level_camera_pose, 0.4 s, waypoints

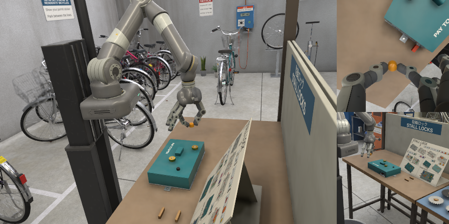R 59 490 1048, 0 100 0, -98 0 -18, 18, tips 0 -23 176, 30 105 171, 0 18 178, -30 106 171. Base. Camera 599, -4 38 93, 99 10 0
R515622512500600500402500482018t500500500i500500500m500500500r500500500 B500500500

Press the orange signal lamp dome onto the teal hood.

R508620476500600500402500482003t500504499m500493498
